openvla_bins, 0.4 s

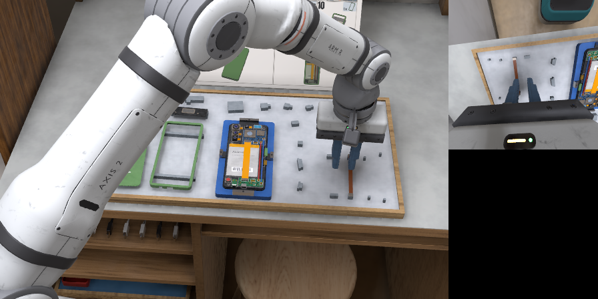R 212 20 1162, 1 69 72, -99 -7 8, 17. Base. Camera 912, -1 -69 -72

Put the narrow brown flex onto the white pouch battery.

138 134 132 128 129 130 39 128 128 128
